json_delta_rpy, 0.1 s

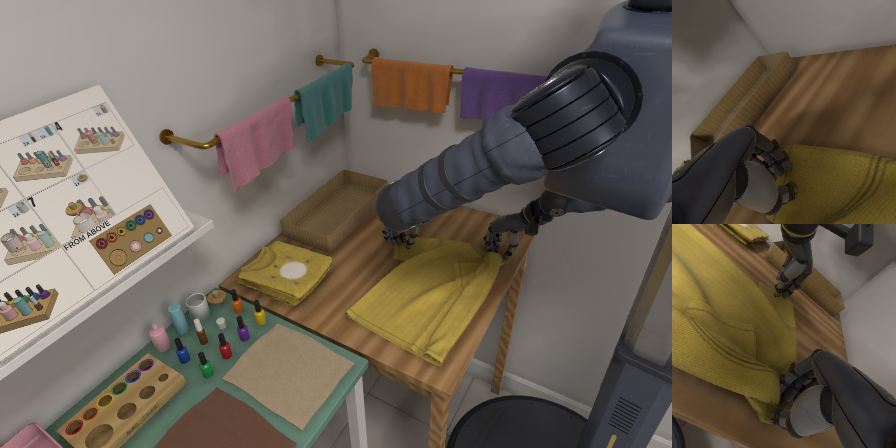R 286 -181 17, 2 0 -100, 100 10 2, 16, tips 13 31 125, 21 62 126, 4 61 125, -13 62 122, -27 64 109. L 514 -60 26, 2 -1 -100, -95 30 -2, 14, tips 15 -32 124, 21 -61 126, 4 -61 125, -12 -62 122, -28 -64 109. Base. Camera -107 818 858, 58 -57 -58, -74 -67 -8

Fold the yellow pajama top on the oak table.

{"right": {"position": {"x": 0.7, "y": 1.2, "z": 0.0}, "rotation": {"roll": 0.0, "pitch": -0.2, "yaw": 0.2}, "grip": 0.15}, "left": {"position": {"x": 0.1, "y": 2.5, "z": -0.1}, "rotation": {"roll": 0.0, "pitch": 0.2, "yaw": 0.1}, "grip": 0.14}}
